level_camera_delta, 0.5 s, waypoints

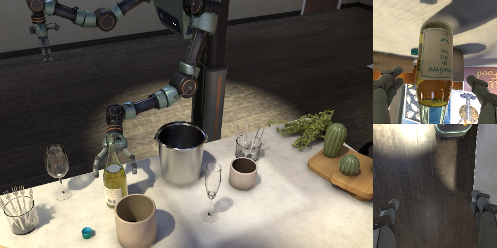R -647 672 1616, 0 100 0, 47 0 -88, 126, tips 0 -75 146, 12 74 147, -12 74 147. L -228 848 984, 12 44 -89, 99 0 13, 115, tips 0 67 145, 12 -66 147, -12 -66 147. Camera 1717, 1 55 84, 100 -3 0

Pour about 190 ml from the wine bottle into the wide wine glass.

R500500500500500500500 L505521451500499500484t500493500i500510500m500510500
